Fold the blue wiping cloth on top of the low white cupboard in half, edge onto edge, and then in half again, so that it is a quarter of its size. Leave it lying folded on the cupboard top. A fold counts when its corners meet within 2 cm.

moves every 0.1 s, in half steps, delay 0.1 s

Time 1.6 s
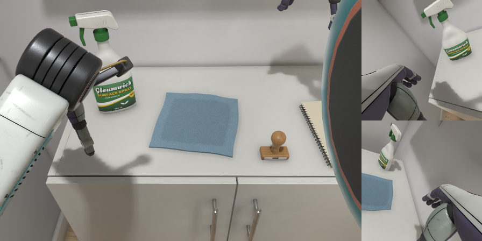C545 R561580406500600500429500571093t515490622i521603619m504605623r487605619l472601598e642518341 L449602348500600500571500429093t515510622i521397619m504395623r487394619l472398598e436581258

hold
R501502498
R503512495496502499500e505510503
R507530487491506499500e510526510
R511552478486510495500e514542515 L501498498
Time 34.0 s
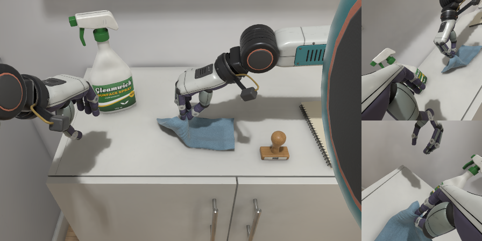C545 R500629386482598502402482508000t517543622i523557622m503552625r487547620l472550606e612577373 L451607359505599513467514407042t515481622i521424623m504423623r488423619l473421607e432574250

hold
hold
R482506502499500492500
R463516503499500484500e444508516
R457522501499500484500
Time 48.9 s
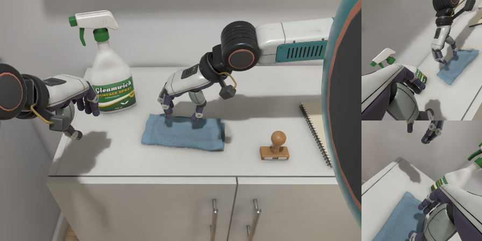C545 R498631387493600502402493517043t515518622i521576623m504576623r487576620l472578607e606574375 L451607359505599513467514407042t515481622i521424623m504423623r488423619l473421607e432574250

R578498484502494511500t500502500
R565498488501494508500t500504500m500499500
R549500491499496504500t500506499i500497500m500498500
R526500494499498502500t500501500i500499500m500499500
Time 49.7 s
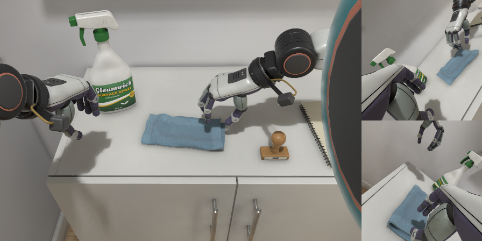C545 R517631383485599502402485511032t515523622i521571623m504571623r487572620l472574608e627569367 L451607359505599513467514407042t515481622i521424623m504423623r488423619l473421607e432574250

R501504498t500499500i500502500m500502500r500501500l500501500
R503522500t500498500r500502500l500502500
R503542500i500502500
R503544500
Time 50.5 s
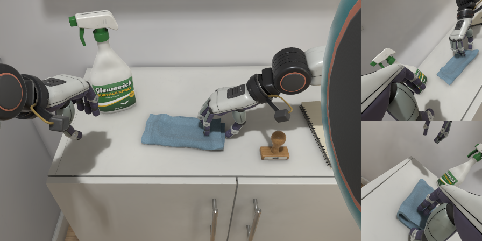C545 R518642383485599502402484510037t515522622i521573623m504573623r487574620l472576608e625572368 L451607359505599513467514407042t515481622i521424623m504423623r488423619l473421607e432574250

R500508500
R500510500
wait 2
R498506499t500503501i500497500m500496500r500495500l500496500
R496506499t500504501i500495500m500494500r500494500l500495500
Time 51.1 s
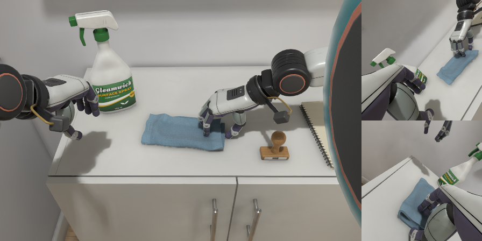C545 R518642383485599502402485511036t515521622i521573623m504573623r487574620l472575608e625572368 L451607359505599513467514407042t515481622i521424623m504423623r488423619l473421607e432574250

R494506501i500495500r500494500l500494500
R494506501t500506500i500495500m500494500r500494500l500494500
R494506501t500506500i500495500m500494500r500494500l500494500
R494506501t500506500i500495500m500494500r500494500l500494500
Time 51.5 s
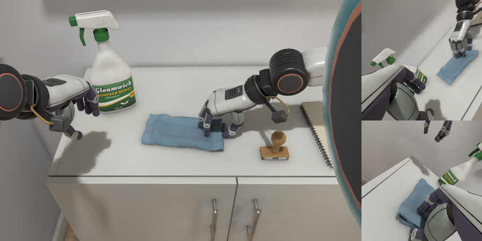C545 R517642383485599502402485511028t515524622i521568623m504567623r487566620l472568608e624573368 L451607359505599513467514407042t515481622i521424623m504423623r488423619l473421607e432574250

R496506499t500506500i500494500m500494500r500494500l500495500
R496506499t500506499i500494499m500494499r500494500l500496500
R496506499t500506499i500495499m500494499r500494500l501496500
R494506501t500506500i500495499m500494500r500493499l501496500
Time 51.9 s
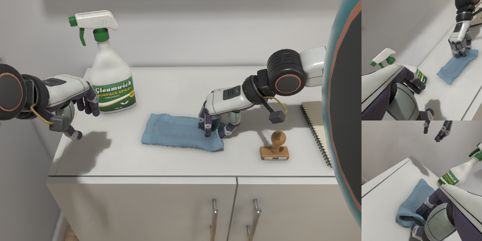C545 R515642383485599502402485510016t515530622i521561623m504560623r487559620l472562608e623573369 L451607359505599513467514407042t515481622i521424623m504423623r488423619l473421607e432574250

R496504499i500498500m500495500r500493499l500496500
R497504500t500505500m500495500r500494500l500495500
R497506500t500507499i500497499m500494499r500495500l500495499
R496506499t500508499i500496499m500494500r500495500l500495499
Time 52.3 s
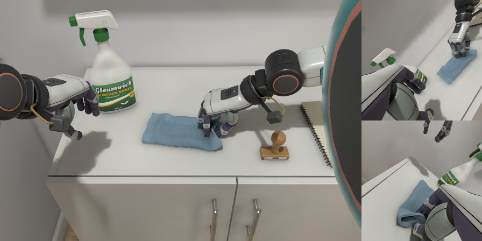C545 R514642384484599502402484510010t515532623i521559622m504556623r487552620l472557607e622574369 L451607359505599513467514407042t515481622i521424623m504423623r488423619l473421607e432574250

R497506500t500503499m500499499l500496499
Ri500502500m500500499l500499500
Ri500501500
Ri500499500l500498500
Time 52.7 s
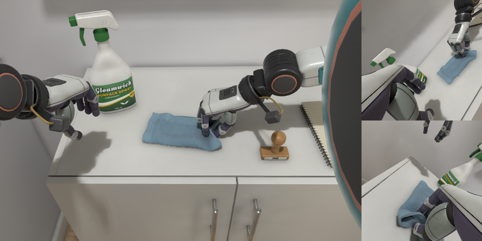C545 R513642384484599502402484510008t515533623i521557622m504555623r487548620l472553607e621574369 L451607359505599513467514407042t515481622i521424623m504423623r488423619l473421607e432574250

Ri500502501l500497499
R502504501
R502496501i499500500
R500486500i500496499
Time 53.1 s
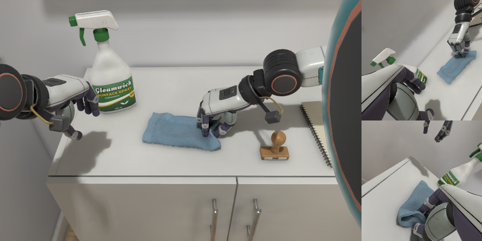C545 R513642384484599502402484510009t515533623i521559622m504555623r487548620l472550606e621574369 L451607359505599513467514407042t515481622i521424623m504423623r488423619l473421607e432574250

R494474501499500494500
R487466501498500489500
R476462503497500483500i500496499
R466462503496500478500e448494524
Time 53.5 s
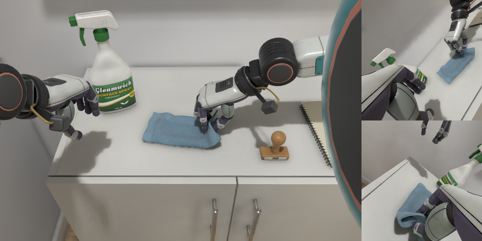C545 R512637384490600501401490511007t515533622i521556621m504555623r487548620l472550606e620573370 L451607359505599513467514407042t515481622i521424623m504423623r488423619l473421607e432574250

R457464506497500473500i500496499 Le498492499
R453470503498500472500i500496499
R469480502500500483500i500496499
R490492500500500493500i500495498
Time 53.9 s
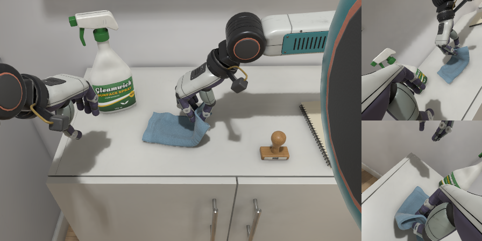C545 R503629385510599499401510511006t515533623i521553621m504555623r487548620l472550606e603572376 L451607359505599514467514407042t515481622i521424623m504423623r488423619l473421607e432573250

hold
Rt502518493i499493497m501496498
Rt504532485i498486494m501492496
Rt506541476i498480490m501489494 L500500500
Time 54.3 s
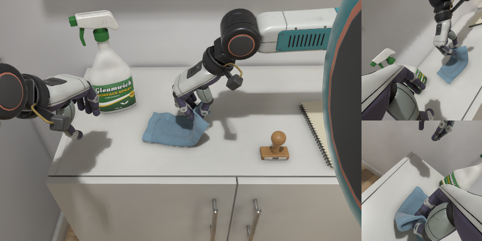C545 R503629385511599499401511511004t515534622i521553620m504554622r487548620l472550606e603572377 L451607359505599513467514407042t515481622i521424623m504423623r488423619l473421607e432573250

hold
Rt507538477
hold
hold
R486496502499502494500
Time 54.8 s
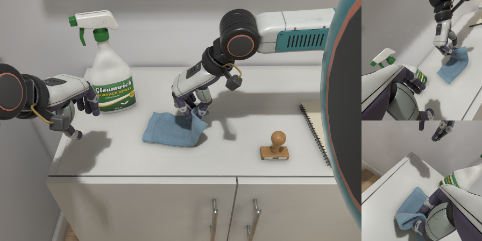C545 R503629385511599499401511511002t515536622i521553621m504554622r487548620l472550606e603572377 L451607359505599513467514407042t515481622i521424623m504423623r488423619l473421607e432573250

R471494506499506487500
R459496510498506482500
R454500509497506480500
R455504507498506486500m501490495
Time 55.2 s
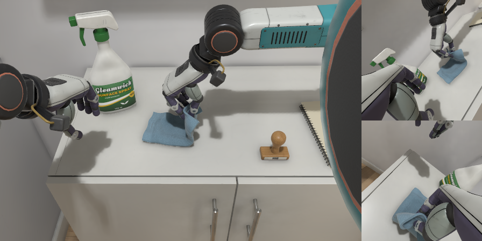C545 R498629386519598497403519513002t514536622i521553620m504554622r487548620l472550606e594572378 L451607359505599513467514407042t515481622i521424623m504423623r488423619l473421607e432573250

R460508508500506493500
R464516509
R469522505
R478526504t506538477
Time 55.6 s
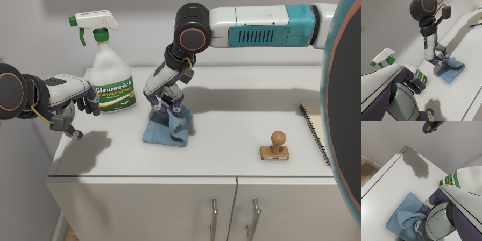C545 R489631388526597495405526517002t515536622i521553620m506554622r487548620l472550606e581574379 L451607359504599513467514407042t515481622i521424623m504423623r488423619l473421607e432573251

R483526503
R490524503
R494518501
R498508499
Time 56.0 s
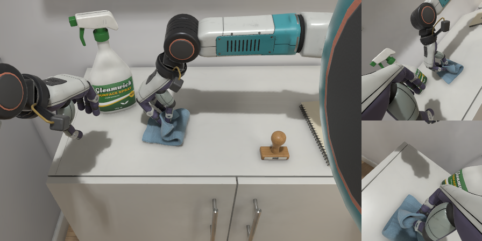C545 R484637389526597495405526517002t515536622i521553620m506554622r487548620l472550606e576576378 L451608359505599513467514407042t515481622i521424623m504423623r488423619l473421607e432573251

Rm499489495
R500500500 L500500500
R502502501 L499500502
R502500501i498479490
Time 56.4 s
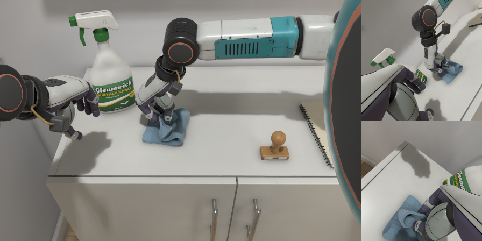C545 R484638389526597496405526517002t515536622i521553620m505554622r487548620l472550606e576577378 L451608359504599513467514407042t515481622i521424623m504423623r488423619l473421607e432573250

hold
Ri498478490 L500498500
Rt506539476m500488494
R501492498t506540476i497478489
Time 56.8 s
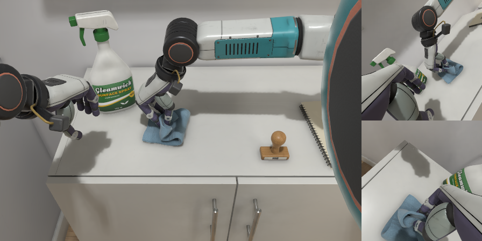C545 R484638389526597496405526517002t515536622i522553621m505553622r487548620l472550606e576577378 L451607359505599513467514407042t515481622i521424623m504423623r488423619l473421607e432573250

R504480498i497478489m499487494
R503472500
R497472500
R493482503t507541476e492488501
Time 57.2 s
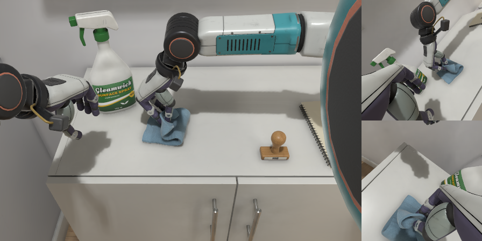C545 R485634389525597496405526517001t515536622i522553620m505553623r487548620l472550606e577576378 L451607359505599513467514407042t515481622i521424623m504423623r488423619l473421607e432573250

R488496503e487492501
R486510502
R486520502i497477488
R489522502
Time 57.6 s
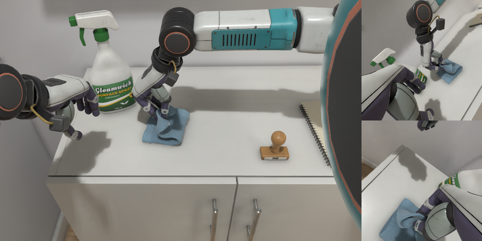C545 R482633390526597496405526517001t515537622i522553621m504553623r487548620l472550606e574575378 L451608359505599513467514407042t515481622i521424623m504423623r488423619l473421607e432573250

R493520500m501487494
R497514500t507541475
hold
hold
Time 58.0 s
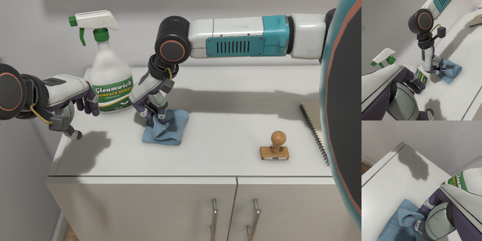C545 R480638390526597496405526517001t514537622i521554621m502552623r487548620l472550606e572577378 L451607359505599513467514407042t515481622i521424623m504423623r488423619l473421607e432573250

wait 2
R498500499t507540477l501498500
R496500499t504528485i499486494m503496496r500507501l499504501
R494500501500500503500t502502497i500507501m502512500r499520502l498516502
R494498501501500508500t500483500i499515502m501521500r499528501l499525502
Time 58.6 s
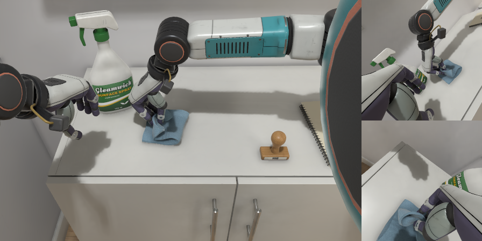C545 R480638390525597496405526517002t515537622i523554621m503554623r487551620l472551606e571577377 L451607359505599513467514407042t515481622i521424623m504423623r488423619l473421607e432573250

R497498500502500514500t500480500i499521502m501523500r500518499
R497496500503500517500t500479501i497521501m501515500r502508499l501512499
R497494500503500520500t500491500i499511500r501505499l502508499
R497494500504500522500t500499500i499503500m500501500r501504499
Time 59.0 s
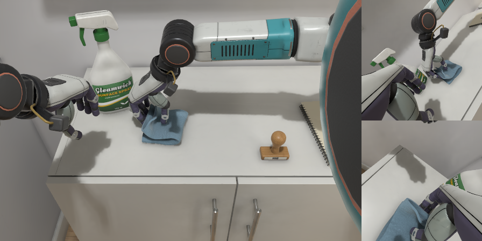C545 R478638390517599497403517517040t515520622i522573623m504576623r487573620l471574608e575578378 L451607359505599513467514407042t515481622i521424623m504423623r488423619l473421607e432573250

R498492499504500522500
R498488499504500522500l500501500
R500482500503500520500
R503472500503500520500
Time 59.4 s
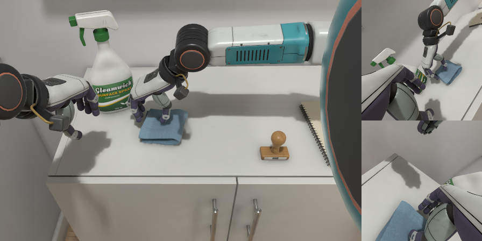C545 R477636390500600500401500517043t515518622i521577623m504577623r488577619l473579607e582580378 L451607359505599513467514407042t515481622i521424623m504423623r488423619l473421607e432573250

R507462497503500517500
R514458498502500514500
R511470498
hold
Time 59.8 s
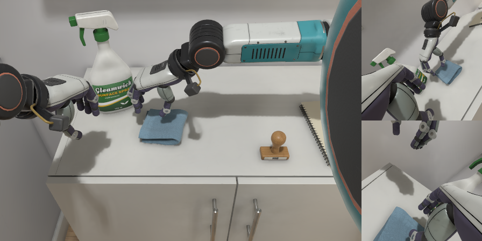C545 R478629390487599502402487517043t515519622i521576623m504577623r488577619l472579607e589579377 L451607359505599513467514407042t515481622i521424623m504423623r488423619l473421607e432573250

hold
hold
R518480496500508500500t500498500i500501500m500501500r500502500l500502500
R539460494500516500500t500495500i500505500m500505500r500505500l500505499e542472500
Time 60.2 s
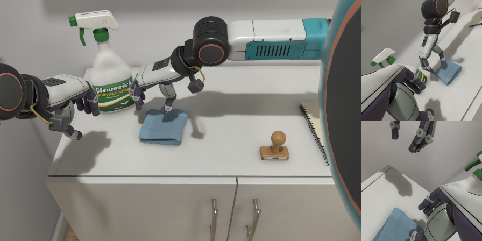C545 R479627390487599502402486517043t515519622i521576623m504577623r488577619l472579607e590579377 L451607359505599513467514407042t515481622i521424623m504423623r488423619l473421607e432573250

R559450493500520500500t500492500i500508500m500508500r500509500l500508498e558468497
R572452492500522500500t500490500i500510500m500510500r500510500l500508498
R579458493500522500500r500507500l500506498 L500500500
R581464494500522500500 L498500499
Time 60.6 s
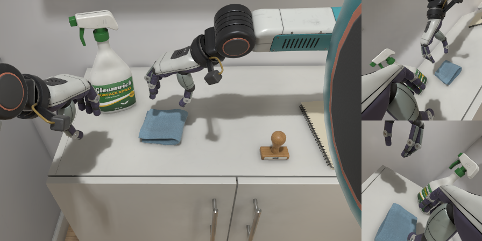C545 R491618389487599505406486531057t515512622i521584623m504584623r488585619l472586605e602573377 L452607359505599513467514407042t515481622i521424623m504423623r488423619l473421607e432573251

R583468493500524500500m500501500
R582474492498522499500
R570480496498518499500
R553486498500514500500
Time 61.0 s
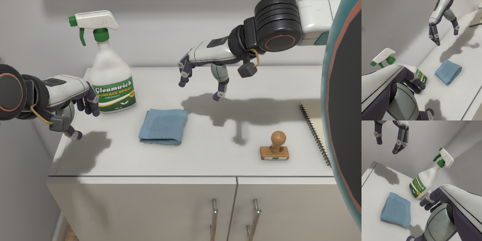C545 R509611388487599507413486547065t515507622i521588623m504588623r488588619l472589604e619568372 L451607359505599513467514407042t515481622i521424623m504423623r488423619l473421607e432573250

R528492498500508500500
R510498497
hold
R500500500 L500498500
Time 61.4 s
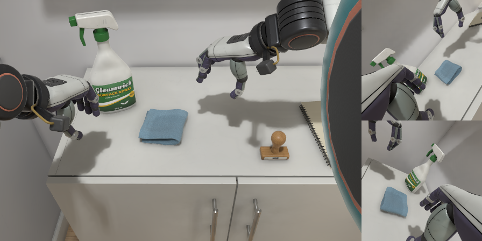C545 R516609387488599508416485553065t515507622i521588623m504588623r488588619l472589604e625565368 L451608359505599513467514407042t515481622i521424623m504423623r488423619l473421607e432573250

L500498500
hold
hold
hold
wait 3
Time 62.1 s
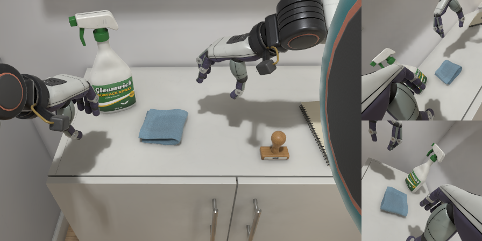C545 R516609387488599507416486553065t515507622i521588623m504588623r488588619l472589604e625565368 L451607359505599513467514407042t515481622i521424623m504423623r488423619l473421607e432573250

hold
hold
hold
hold
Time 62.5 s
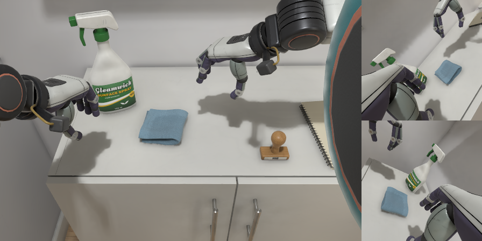C545 R516609387488599507416486553065t515507622i521588623m504588623r488588619l472589604e625565368 L451607359504599513467514407042t515481622i521424623m504423623r488423619l473421607e432573250

hold
hold
hold
hold
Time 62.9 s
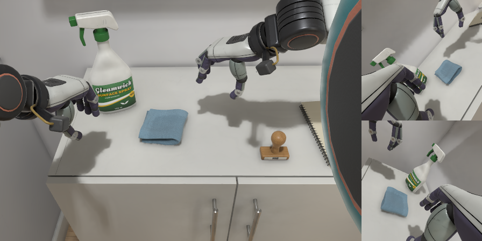C545 R516609387488599507416486553065t515507622i521588623m504588623r488588619l472589604e625565368 L451608359505599513467514407042t515481622i521424623m504423623r488423619l473421607e432573250

done
